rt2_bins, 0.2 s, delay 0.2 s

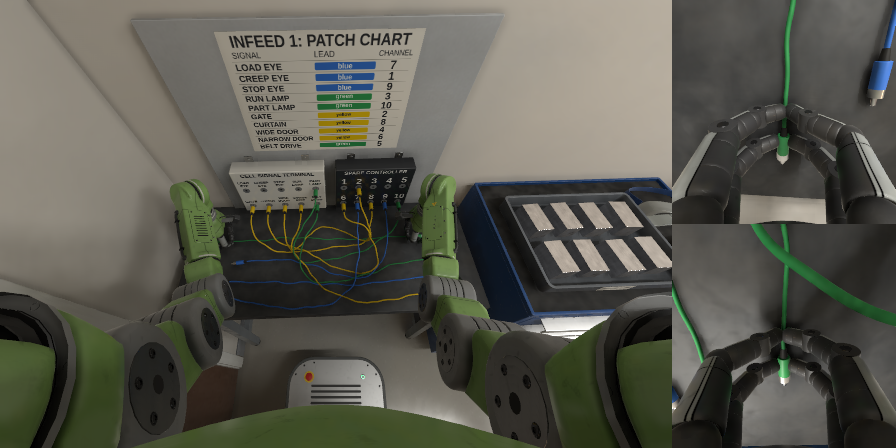R 555 -272 13, 0 2 -100, 100 4 0, 0, tips 19 -7 144, 18 6 143, -18 11 144, -18 -12 144. L 533 385 12, 0 -2 -100, -99 -11 0, 0, tips 19 7 143, 18 -5 143, -18 -11 144, -18 11 144. Base. Head 0 57. Camera 100 0 797, 54 0 -84, 0 -100 0

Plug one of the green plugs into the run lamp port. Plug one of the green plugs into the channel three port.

0 127 131 144 125 128 138 255 128 128 128 128 128 128 128 128 128 128 128 128 127 121 144 131 128 118 255 128 128 128 128 128 128 128 128 128 128 128 128 128 128 128 128 128
